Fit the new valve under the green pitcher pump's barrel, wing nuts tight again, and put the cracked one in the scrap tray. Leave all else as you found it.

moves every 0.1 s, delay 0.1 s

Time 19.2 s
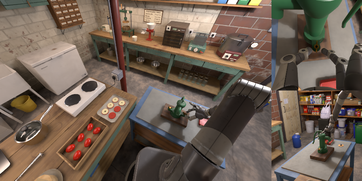C547 R626707365459582539561493579029t500473676i530621660m500525678r470621660e606569308

Rt500504500m500496500
Rt500504500m500496500
Rt500504500m500496500
Rt500504500m500496500
Rt500504500m500496500
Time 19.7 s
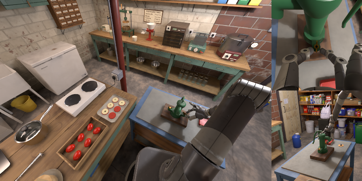C547 R626707365459582539561493579017t500479676i530621660m500519678r470621660e606569308

R500500500500499500500t500504500m500496500
R501500501500495500500t500504500m500496500
R502500502500491500500t500504500m500496500
R501499503500489500500t500504500m500496500
R501498503500489500500t500504500m500496500
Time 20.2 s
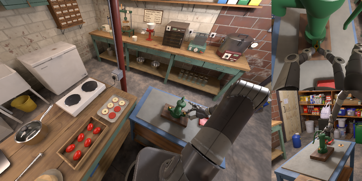C547 R626706365454582534551493586006t500484675i530621660m500513678r470621660e607572309

R501496502t500504500m500496500
R500494500t500504500m500496500
R500491496t500503499m500494498
R501490492500501500500t500513494i500501499m500478489r500501499
R503496483500504500500t500522487i500497503m500465478r500497503
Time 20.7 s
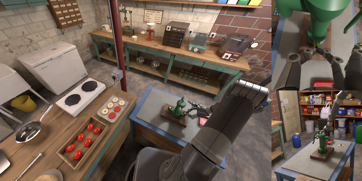C547 R627703365453582531547493588000t500487676i530621660m500510678r470621660e606571309

R504504474500506501500t500526486i500493505m500462475r500493505
R504510472500506501500i500492506m500462475r500492506
R503516474500505500500i500492506r500492506
R501524480500503500500i500492505r500492505e510510498
R499528487i500493505r500493505
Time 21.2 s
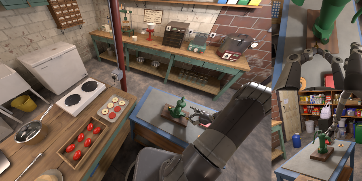C547 R628710351456582536555493583000t500489675i530610669m500509677r470610669e611570304

R499527492
R500521496i500496502r500496502
R500513498i500501499r500501499
R499506499
R500502500i500498501r500498501
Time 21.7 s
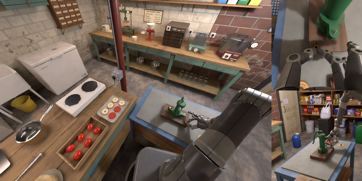C547 R628720348455582536555493583000t500489675i530606671m500509677r470606671e615577304

hold
hold
Rt500519491m500470483
Rt500507497i500501499m500489495r500501499
Rt500499500i500502499m500501500r500502499
Rt500498500m500502500
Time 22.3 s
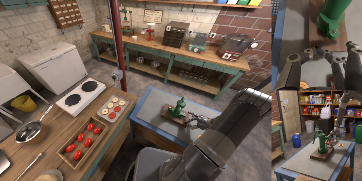C547 R628720348455582536555493583000t500488675i530603673m500510677r470603673e615577304

Rt500497500m500503500
Rt500496500m500503500
Rt500486500i500510493m500514500r500510493
Rt500479500i500512492m500521500r500512492
Rt500473501i500516488m500526501r500512491
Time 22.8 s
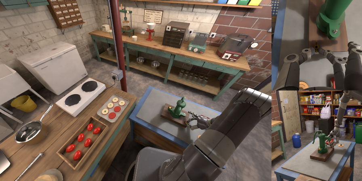C547 R628720348455582536555493583023t500476675i530612667m500522678r470612667e615577304

Rt500476501i500511491m500523501r500511491
Rm500515500r500505495
Ri500505496r500504496
hold
hold
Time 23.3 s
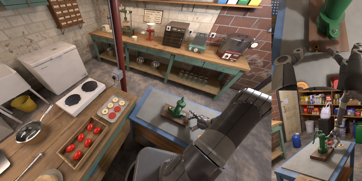C547 R628720348456582536555493583069t500453676i530621661m500545678r470615665e615577304

R500499500i500505496r500506495
R500496500r500506495
R499492500500501500500i500502498
R498484502500504499500r500505496
R498475503499507498500r500505496
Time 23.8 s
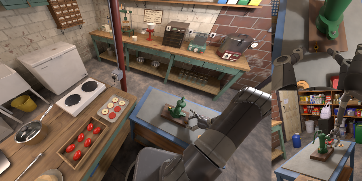C547 R628718349456582537556493582070t500453676i530625657m500545678r470617664e614575304

R497465505498513497500r500505496
R495456509497519497500r500505495
R494450511496524496500
R492447513495527495500r500504496
R492447513495527496500
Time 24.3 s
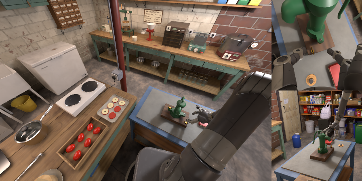C547 R626692354479587544584492554070t500453676i530625657m500545678r470620661e592548299

R492450513495526497500r500505496
R492456512495525498500r500505496
R490463512496523498500
R489468512497521498500r500501499
R488473511498519498500r500501499
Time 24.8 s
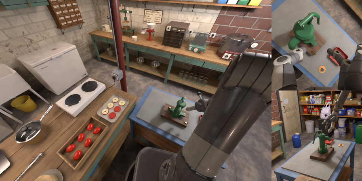C547 R621669361504591542599491511070t500452676i530625657m500545678r470624658e566532292

R487478509499517499500
R486480509500516499500
R486483509500516499500
R486485508500516499500
R486487508500515499500e476498495
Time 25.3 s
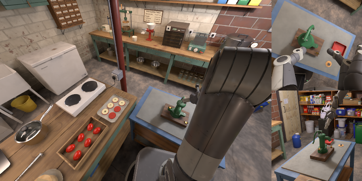C547 R614658365518591538597489479070t500452676i530625657m500545678r470624658e549528288

R486487508501515498500e477499495
R485491509501517498500e473501501
R482496510501518498500e468505508
R482499511501519498500e463509513
R481503512502520498500e456516519
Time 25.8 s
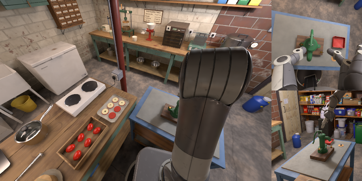C547 R606653370533589532585487449070t500452676i530625657m500545678r470624658e533529290

R479510513502521497500e448524526
R477516515502522496500e442534529
R477518515502522496500e440542529
R478518514502522496500
R479518513502521496500
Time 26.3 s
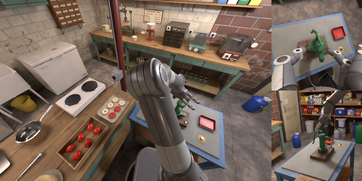C547 R594661378549586518556485418070t500452676i530625657m500545678r470624658e503549305

R479519514501521496500
R479519515501521496500
R481521515501522496500
R485525515500525497500
R492530516499527497500
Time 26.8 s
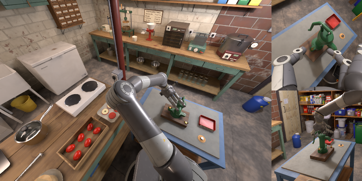C547 R583672386558581495514484402070t500452676i530625657m500545678r470624658e485581318

R503536515499528498500
R513540512499528500500
R522541510500527501500
R525537508500523501500
R521529505500517502500
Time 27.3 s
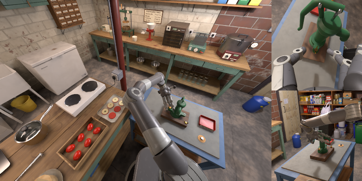C547 R590693391550579465464482409070t500452676i530625657m500545678r470624658e502609337

R514520503501511502500
R507510502501505501500
R502504501
R500501500500500500500
hold
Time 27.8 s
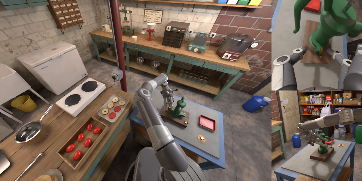C547 R593699392545580460454482413070t500452676i530625657m500545678r470624658e511614341

hold
hold
hold
R512505502501500501500
R522510506
R521511512
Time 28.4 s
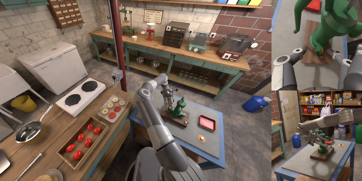C547 R595700393544580460454482413070t500452676i530625657m500545678r470624658e513614342

R513510518
R502512520
R494515518
R485513513
R479509506
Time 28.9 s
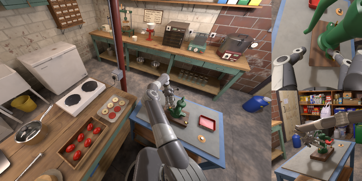C547 R599708402544580460454482413070t500452676i530625657m500545678r470624658e526623345

R477504497
R479501489
R486499483
R493500479
R503500481m500505501
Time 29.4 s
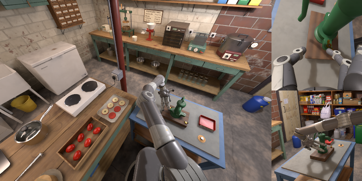C547 R589709398544581461454483413066t500452676i530625657m500541677r470624658e513620342

R513500484500500500500m500506501
R521500490m500507501
R524499499
R524499508
R519500515
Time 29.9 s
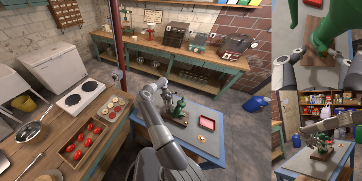C547 R597709393544581461454483413074t500452676i530625657m500550678r470624658e517620343

R510500519m500497500
R500500520m500495500
R490500518m500494500
R482500513m500493500
R477500504m500492500
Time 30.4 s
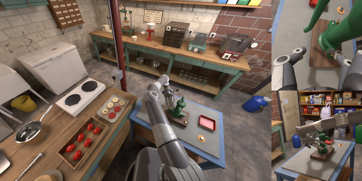C547 R599709402544581461455482413074t500452676i530625657m500549679r470624658e525624345

R475501496
R479501487m500499500
R487500481
R497500479m500504500
R506499481m500506500
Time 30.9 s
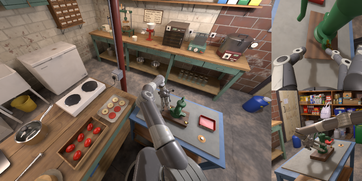C547 R589709397544581461455483413063t500452676i530625657m500539678r470624658e513620342

R515499486m500508500
R523500492m500510501
R525500501m500507500
R523499509
R517499516m500499500
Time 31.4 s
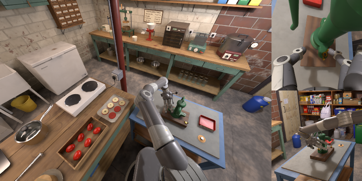C547 R598709393544581461454483413075t500452676i530625657m500551678r470624658e518620343

R509500520m500496500
R497500520m500494500
R487500517m500493500
R480500510m500492500
R476501502m500492500
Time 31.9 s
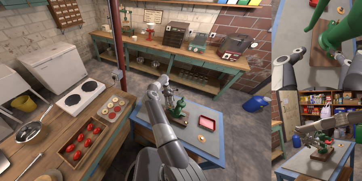C547 R598709402544581461455482413074t500452676i530625657m500549678r470624658e525623345

R476501493m500495500
R481500485
R490500481m500502501
R499500480m500504501
R509500482m500506501
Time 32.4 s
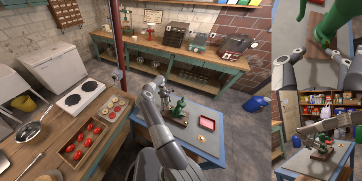C547 R589709397544581461455483413063t500452676i530625657m500539678r470624658e513619342

R517500486m500508501
R524499494m500509501
R525499504m500506500
R521500512
R515500518m500499500
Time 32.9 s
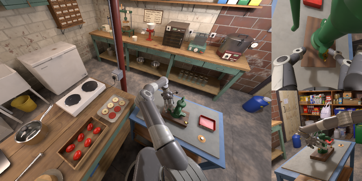C547 R599709394544581461454483413075t500452676i530625657m500551678r470624658e519620344

R505499520m500496500
R495500520m500494500
R485500515m500493500
R478500508m500492499
R475501499m500493499
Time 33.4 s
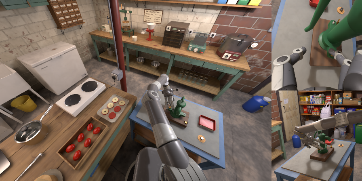C547 R597708402544581461455482413073t500452676i530625657m500549678r470624658e524623345

R476501491m500496499
R484500483
R492500480m500502501
R503500480m500504501
R512500483m500507502
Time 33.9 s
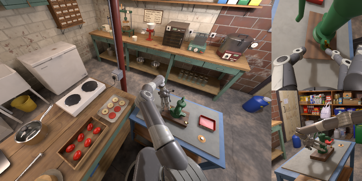C547 R589708396544581461455483412063t500452676i530625657m500539677r470624658e512619342

R520499489m500509502
R525499497m500507501
R524500506m500504500
R520500514
R511499519m500498500
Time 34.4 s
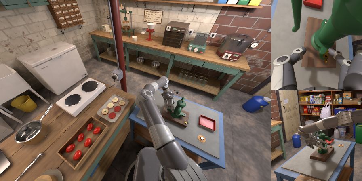C547 R599708394544581461454482413075t500452676i530625657m500551679r470624658e520620344

R502499521m500496500
R492500518m500494500
R483500514m500493499
R477500506m500492499
R475501497m500494499
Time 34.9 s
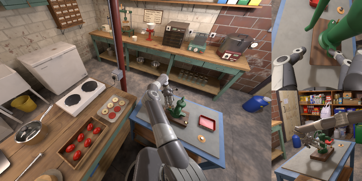C547 R597708403544581461455482413071t500452676i530625657m500546678r470624658e524622345

R479501487
R486500481m500501500
R495500480m500503501e474495493
R504500481m500503501
R513499484
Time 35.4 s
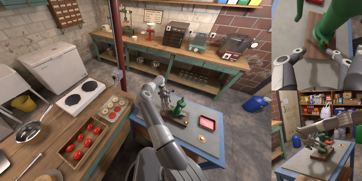C547 R589708395544581461455483412068t500452676i530625657m500543678r470624658e511619341

R518499489m500502500
R516500495
R511500500
R506499502
R503499502
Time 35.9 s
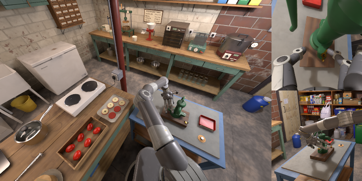C547 R597708391544581461454483413070t500452676i530625657m500546678r470624658e513618342

hold
R501501501
hold
hold
hold
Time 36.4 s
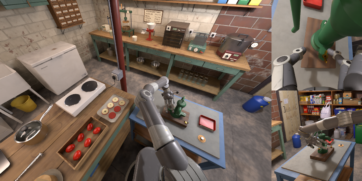C547 R597708392544581461454483413070t500452676i530625657m500546678r470624658e514618342

R494499497502500499500t500504500m500496500r500501499
R488498495503500499500t500505500m500495500
R481497494504500498500m500495500
R479497493505500497500t500505500m500495500
R481497493504500497500t500505500m500495500
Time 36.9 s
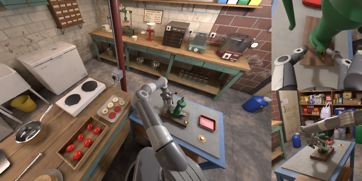C547 R592707390545582464454487412063t500456676i530625657m500542678r470623659e507616340

R486498494503500498500t500506500m500495500
R493499497t500506500m500495500
Rt500506500m500495500
R501500501500500500500t500506500m500495500
Rt500506500m500495500
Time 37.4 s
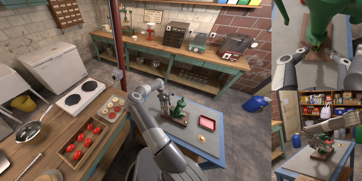C547 R586706388548582468454493412049t500463676i530625657m500535678r470623659e498615335

R500500500t500506500m500495500
Rt500506500m500495500
Rt500506500m500495500
Rt500506500m500495500
Rt500506500m500495500
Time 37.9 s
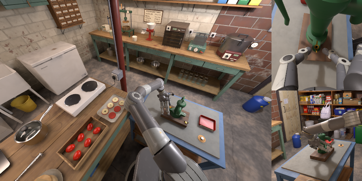C547 R586706388548582469454493412032t500472676i530625657m500527678r470623659e498615335

Rt500506500m500495500
Rt500506500m500495500
Rt500506500m500495500
Rt500506500m500495500
Rt500506500m500495500
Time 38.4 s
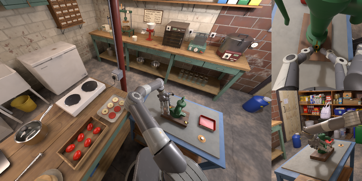C547 R586706388548582469454493412016t500480676i530625657m500520678r470623659e498615335

Rt500506500m500495500
Rt500506500m500495500
Rt500506500m500495500
R500500500500499500500t500505500m500495500
R500500499500495500500t500501500m500494500
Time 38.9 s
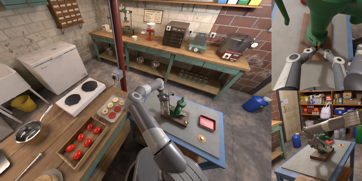C547 R586706388548582469454493411002t500488677i530625657m500513679r470623659e498615335

R499500497500491500500t500510495i500497502m500485493r500500499
R499499497500489500500t500520489i500493506m500470483r500497502
R499498497500490500500t500528483i500493506m500461474r500494505
R499496498500494500500t500527484i500492506r500493505
R499493499t500527485i500492506m500461475r500495504
